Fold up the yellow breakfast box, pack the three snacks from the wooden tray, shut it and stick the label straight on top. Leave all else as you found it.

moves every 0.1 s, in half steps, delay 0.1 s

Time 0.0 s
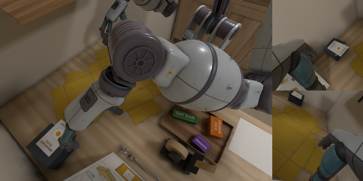C557 R475620424501600501418501442119t521486652i530630654m506630655e555626515 L473594284499600500582501558119t521514652i530370654m506370654e596593310

hold
B495500499
B482501497
B466503495
B453504493
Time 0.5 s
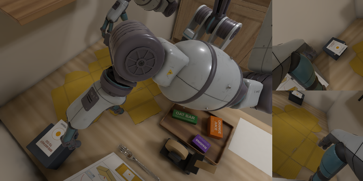C557 R478621426501600501418502443119t521486652i530630654m506630655e557626516 L474595286500600501582500557119t521514652i530370654m506370654e598592311

B446504491
B447504491
B457503493
B473502496
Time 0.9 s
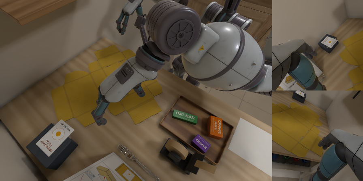C557 R498620441500600500417500445119t521486652i530630654m506630655e577626528 L492593301499600500583501555119t521514652i530370654m506370654e613593321

hold
hold
hold
hold
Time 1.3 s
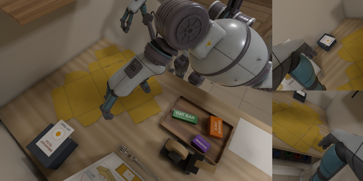C557 R501620443500600500416501445119t521486652i530630654m506630655e584626532 L494594303499600500584501555119t521514652i530370654m506370654e618593325

hold
hold
hold
hold
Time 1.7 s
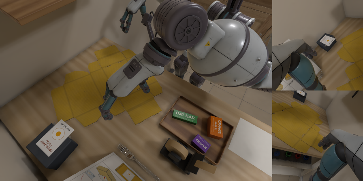C557 R501620443500600500416501445119t521486652i530630654m506630655e583626531 L494594304499600500584501555119t521514652i530370654m506370654e618593325

hold
hold
hold
R504512501e500506506 L502516501e497516508
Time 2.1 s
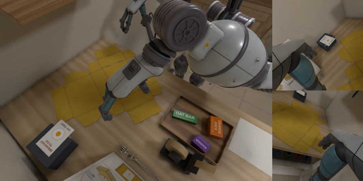C557 R501620443501600501416501445119t521486652i530630654m506630655e583626531 L494594303499600500584501555119t521514652i530370654m506370654e618593325

R503532503501500498500e496518516 L502540501501500498500e493546514
R503548503e491534518 L503558503e486570516
R500542500e483542513 L499544502e479572511
R497528497e470532517 L496520499e478556509
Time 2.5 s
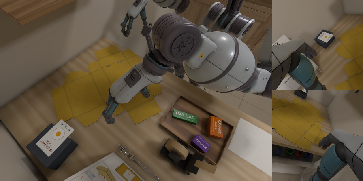C557 R501628444502600501416502445119t521486652i530630654m506630655e583629534 L494603304500600501584499555119t521514652i530370654m506370654e617601327

R495514496e473516516 L497494497499500502500e478530507
R496502499 L496484499e487508506
Le496500505
hold
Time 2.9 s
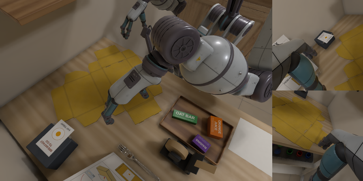C557 R501630443501600501416501445119t521486652i530630654m506630655e579634537 L494602304499600501584500555119t521514652i530370654m506370654e613609329

hold
R490504464502494501500t500501500i500499500m500499500 L509510546496502505500t500499500i500501500m500501500
R477506430501486503500t500504501i500496501m500496500 L517516593494504511500t500496501i500504501m500504500
R470506413502476505500t500507501i500493501m500493500 L521524618494506511500t500493501i500507501m500508500
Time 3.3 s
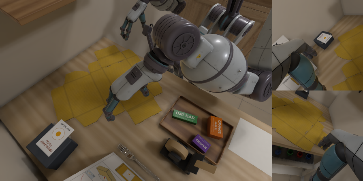C557 R499631439501600501418502443119t521487652i530628654m506630654e577634535 L495604309497600499584503554119t521513652i530372654m506370654e614610330

R472504413502466507500t500509501i500491501m500490500 L521522618494506511500t500491501i500509501m500510500
R474504414503460510500t500510500i500491500m500489500 L521522618494506511500t500490500i500510500m500510500
R473506416503458510500t500510500i500491500m500489500 L523522619494506511500t500490500i500509500m500510500
R472506418501458509500t500510500i500490500m500490500 L522520616494506511500t500490500i500509500m500510500
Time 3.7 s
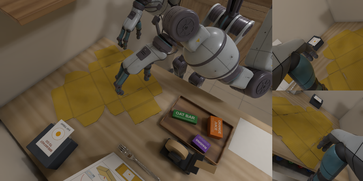C557 R493632421495600504434499425098t522499653i530616655m506617654e561634526 L499608333488599494585513550097t522501653i530384655m506383654e622620340

R471506417501458509500t500510500i500490500m500490500 L522520616494506511500t500490500i500510500m500511500
R468504418501458509500t500511500i500490500m500490500 L522520616494506511500t500489500i500511500m500511500
R464504419501456509500t500501500i500501500m500499500 L522522616494506511500t500495500i500503500m500501500
R460504424501456509500t500509500i500495500m500497500 L520524616496506511500t500491500i500504500m500503500e533530555
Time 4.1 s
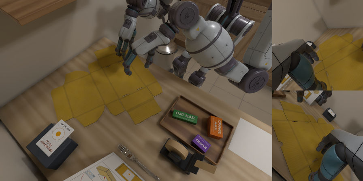C557 R487633404487599504459498409073t522512653i530604655m506604654e545632519 L503612357480597490586522546071t522488653i530397655m506396654e629627351

R454502428503458510500t499500500i500499500e428476457 L520528614496506511500t500501500i500501500e536528553
R449500430503458510500t500503500i500497500m500495500e429472455 L521540607494506511500t500498500i500504500m500505500e544526554
R444500433501456509500m500499500e427468454 L519556600494506511500t500494500i500504500m500502500
R440500436501456509500t501516499i500490499m500496499 L518572592494506511500t501479498i500513499m500506499
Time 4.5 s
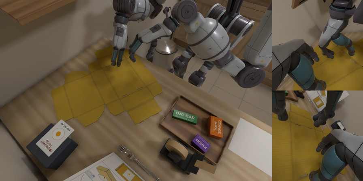C557 R477633389480598501489499401068t521514653i530603655m506602655e529626509 L507618380472595486585531542066t522485653i530399655m506399655e637634363

R443500441501460509500t500501500i500499500m500499500 L516578580494506511500t499500500i500501500m500502500
R463498461501476504500t500499500i500499500 L510552548t499506500i500497500
R486500484499490502500m500499500 L504522518
Rt500498500m500499500 Lt500504500
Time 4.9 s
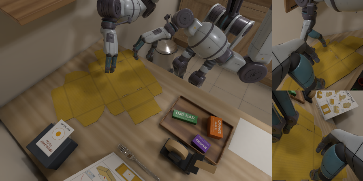C557 R467633379476597498512501401062t521518653i530599655m506601654e516619501 L509631394466593484584538538059t521481653i530402655m506401654e649637373

hold
hold
hold
L499500497
hold
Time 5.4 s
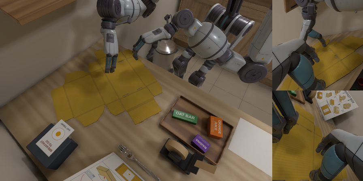C557 R467633379476597497512500401062t521517653i530599655m506600654e516619501 L509631394466593484585537538062t521483653i530401655m506401654e649637373

hold
hold
R502536501 L500506500
R504570501 L499512502
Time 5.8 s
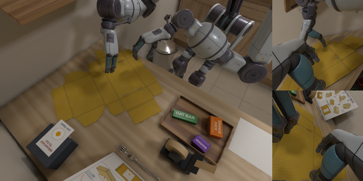C557 R467634379476597497512500401062t521517653i530599655m506600654e516619501 L509631393466593484585537538062t521483653i530401655m506401654e649637373

R506568502 L501516503
R502532501 L499512504
R500516500 L499512502
R500516500 L499514502e506498496
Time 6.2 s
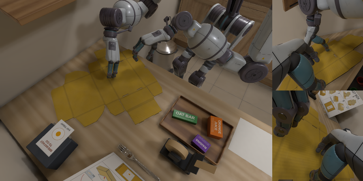C557 R468644379476597497512500401062t521517653i530599655m506600654e520622503 L509634394466593484585537538062t521483653i530401655m506401654e650637374

R500518500 L501516503
R500522500 L499516504
R499524502i501501500
Ri501502500
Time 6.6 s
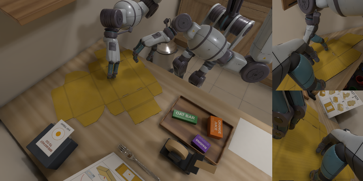C557 R468645379475597495512499401062t521517653i529598654m506600654e521622504 L509637395466593484585537538062t521483653i530401655m506401654e651637374

hold
hold
Ri502502501
hold
Rt501499500 L496500499
Ri502503501
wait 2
R500526500t501499501 L496512499
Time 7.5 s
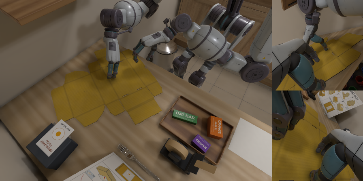C557 R468645379476597495512498401062t521517653i529598654m506600654e521622504 L509637395466593484585537538062t521483653i530401655m506401654e651637374

R500530500i502504501 L496524499
R499534502 L496530499
R499538502 L497528497
R499540502 L497518497
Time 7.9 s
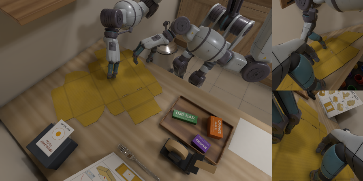C557 R468645379475597496512498401062t521517653i529598654m506600654e521622504 L509641395466593484585538538061t521483653i530401655m506401654e652637375

Ri502505501
Rt502498500i503505501
Lt500504501
Rt503498500i503506501 L491510495
L486508493t501505501
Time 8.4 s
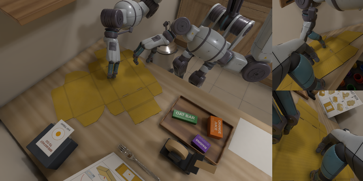C557 R468645379475597495512498401062t520517653i529598654m506600654e521622504 L510641395467593485585537538059t521480653i530401655m506401654e653637375

Ri504506501 L481506489t501505501
L478504485t501504500
Ri504507501 L478506485
Rt503498501 L478506485
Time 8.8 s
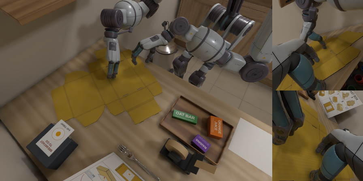C557 R468645379475597495512498401062t521517653i530598655m506600654e521622504 L507640394467593485585536538064t521486654i530401655m506401654e651637374

L479504486t501499500
hold
Ri503507501 L490504492t500498500
Rt503497500i503508501 Lt500498500
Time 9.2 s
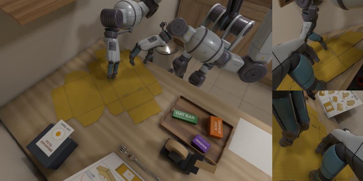C557 R468645379475597495512498401062t521517653i530598655m506600654e521622504 L505640392466593485585537538064t522486653i530401655m506401654e648637374

Lt500498500
Lt499498500
hold
Ri503509501
L493502495t500499500
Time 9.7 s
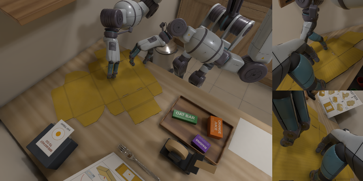C557 R468645379475597495512498401062t521517653i530598655m506600654e521622504 L504640392466593484585537538062t521483653i530401655m506401654e648637374

L491504495
Rt503497501 L489504494t500501500
Ri503510501 L489506494t500501500
Lt500499500
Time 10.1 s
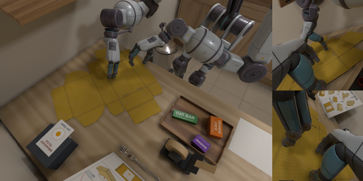C557 R468645379475597495512498401062t521517653i530598655m506600654e521622504 L503640392466593484585538538063t521485653i530401655m506401654e648637374

R500540500
Ri503510500
Lt500497500
Rt503496500 Lt500496500
Rt503495500 L491506495
L489506494
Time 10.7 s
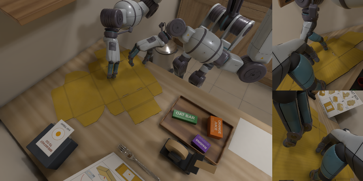C557 R468645379475597496512499401062t521518653i530599654m506600654e521622504 L503640392466593484585537538064t521485653i530401655m506401654e647637374

L488506493t500495500
Ri502510501 L488506491t500493500
Rt503495501i502511501 L488508491
Lt500490499
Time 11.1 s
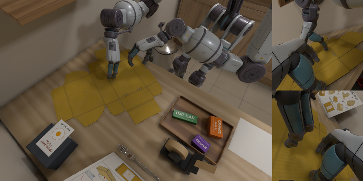C557 R468645379475597495512498401062t521517653i530599654m506600654e521622504 L503640391467593485585537538066t521488653i530401655m506401654e646637374

Lt500489499
Lt500488499
Ri503511501 L491508495t500487499
Rt503494501 L493508495t500486499
L495508496t500486499
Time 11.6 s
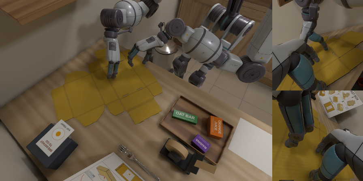C557 R468645379475597495512498401061t521518653i530599655m506600654e521622504 L503640391467593485585536538066t521488653i530401655m506401654e646637374

L493506495t500485499
Rt503493500 L491500495
L489494494t500485499
Ri503512500 L489490494
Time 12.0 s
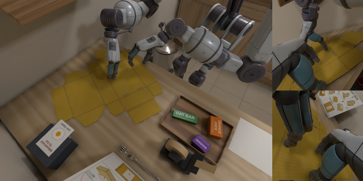C557 R468645379475597495512498401061t521517654i530598655m506600654e521622504 L503640391467593485585536538065t521486653i530401655m506401654e647637374

L486486491t500484499
L484482490
Rt503493500 L481478489t500482499
L479476488
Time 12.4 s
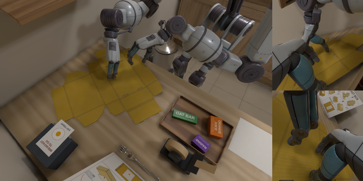C557 R468645379475597495512498401062t521517653i530599654m506600654e521622504 L502637391467593485585536538066t522488653i530401655m506401654e645637374

L476474485t500480499
Rt503492501i503512501 L472476483t501478498e474494484
L467474480t501476498e466494481
L465476479t501475498
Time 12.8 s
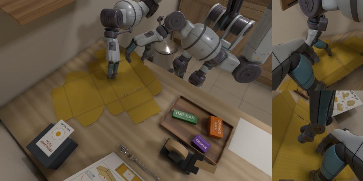C557 R468645379475597495512498401063t521517653i530600655m506600654e521622504 L499630389467593484585537538058t521480653i530401655m506401654e640637373

L489494494t500504500
L516510508t500514501
Rt502493500 L527528514t500515501
Rt502493500 L525532513
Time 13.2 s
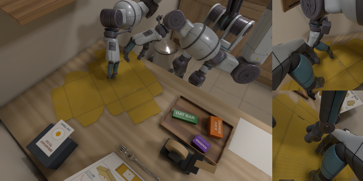C557 R468645379475597495512498401063t522517653i530600655m506600654e521622504 L499630389466593484585537538056t521477653i530401655m506401654e638636372

L532518518
Ri503511500 L539500523e538502507
L528494517
hold
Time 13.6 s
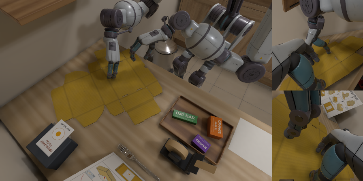C557 R468645379475597495512498401063t521517653i530600655m506600654e521622504 L506632393466593484584538538061t521483653i530401655m506401654e646637374

Rt502493501
Ri503510500
hold
hold
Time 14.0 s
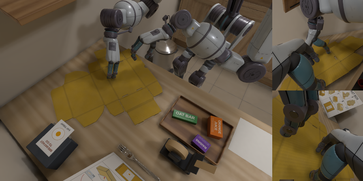C557 R468645379475597496512499401063t521517653i530600654m506600654e521622504 L507631394466593484585538538061t521483653i530401655m506401654e647637374

Rt501496500i501506501 L497504497
Rt501503500i500499501m500499500 L497506497
Rt501508499i500495500m500497500
Rt501511499i501494500m500496500
Rt502509500m500498500
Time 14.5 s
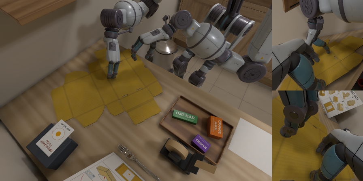C557 R468645379475597496512498401063t520516653i528599654m506598654e521622503 L507632393466593484585538538061t521483653i530401655m506401654e647637374

Rt502506500i501495500
Rt502503500i501497500m500502500 L497520497
R497542501t502502500i501498500 L501550498500502500500
R497544503t502501500 L503562497
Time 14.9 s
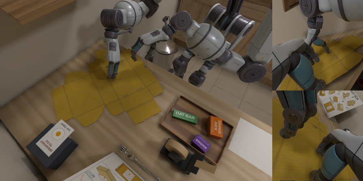C557 R468645379475597496512498401060t519518653i528599654m506597654e521622503 L507634393466593484585538538061t521483653i530401655m506401654e648637374

R497546503i502499501m500501500 L499544496
R497548503 L495524496
Rt502501501 L494518498
Ri502500501 L494520498
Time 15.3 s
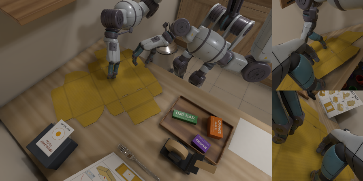C557 R468645378475597495512498401061t519517653i528599654m506598654e521622503 L508641393465593484585538537060t521482653i530401655m506401654e653637374

Lt501503501
hold
Rt503500500 L491518497499500502500t501505501
Lt502506501
Lt502506501
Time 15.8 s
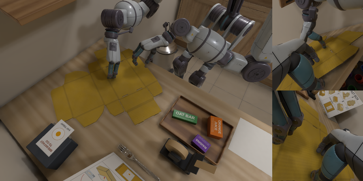C557 R468645378475597495512498401061t519517653i528599654m506598654e521622503 L508641394466593485585537537059t520480653i530401655m506401654e652637374

L488516493t503507501
L483510489t503508501
L477508487
L475508487
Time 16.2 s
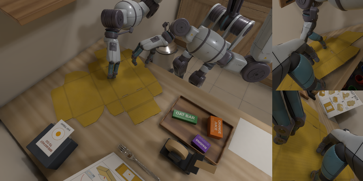C557 R468645379475597495512498401061t519517652i528599654m506598654e521622503 L507640393466593485585537537064t521485653i530401655m506401654e652637374

L477510487
L477508487t502499500
L479508488t501498500
L486506493t501497500
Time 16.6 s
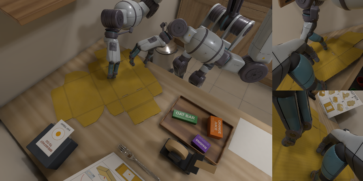C557 R468645378475597495512498401061t519517652i528599654m506598654e521622503 L504640391466593485585537537067t523489654i530401655m506401654e649637374

L491506495t500494500
Lt500492500
Lt500491500
Lt500490500
Lt499489500
L491508495t499488499
L493510495t499487499
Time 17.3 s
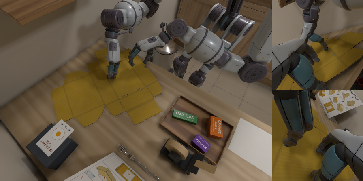C557 R468645378475597495512498401061t519517652i528599654m506598654e521622503 L504640391466593485585537537068t522489654i530401655m506401654e648637374

L495508496t499486499
L493504495t499486499
L489498494
L488492493t499487499
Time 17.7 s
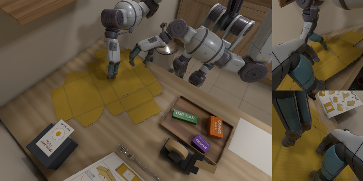C557 R468645378475597495512498401061t519517652i528599654m506598654e521622503 L504640392466593485585537537064t522486653i530401655m506401654e649637374

L488488491
L484484490t500487499
L483482489t500487499
L479480488t500486499
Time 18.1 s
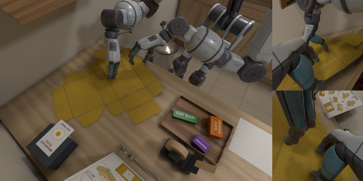C557 R468645379475597495512498401061t519517652i528599654m506598654e521622503 L504637391466593485585538537063t521485653i530401655m506401654e647637374

L476480485
L474478484
L470476483t500488500e468496484
L469474485t500506501
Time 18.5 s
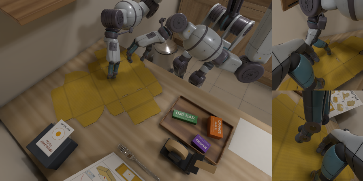C557 R468645378475597495512498401061t519517652i528598654m506598654e521622503 L501632389465593485585538537053t521474652i530401655m506401654e643637373

L481482489t500510501
L506502502t500509500
L521522512t500505500
L523534513
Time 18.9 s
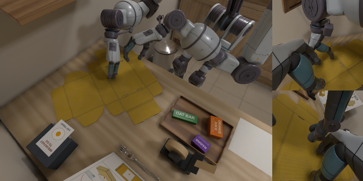C557 R468645378475597495512498401061t519517652i528598654m506598654e521622503 L499628388465592485585538537060t521481653i530401655m506401654e639636371

L526528516
L536508519
L534496519e530500506
L517498511
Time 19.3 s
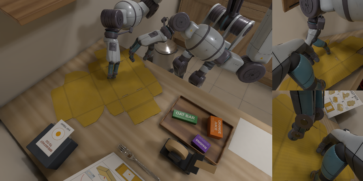C557 R468645378475597495512498401061t519517652i528598654m506598654e521622503 L506632392465592485585538537062t521483653i530401655m506401654e647637374

hold
hold
L493504495
hold
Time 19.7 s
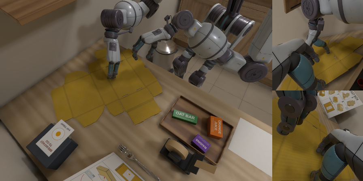C557 R468645378475597495512498401061t519517652i528598654m506598654e521622503 L509631394465592485585538537062t521483653i530401655m506401654e649637374

hold
hold
L493504495
hold
hold
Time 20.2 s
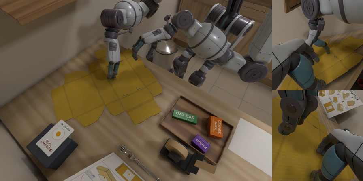C557 R468645378475597495512498401061t519517652i528598654m506598654e521622503 L508631393465592485585538537062t521483653i530401655m506401654e649637374

L494506498
L494510498
R497550503 L492536497
R497552503 L493562495
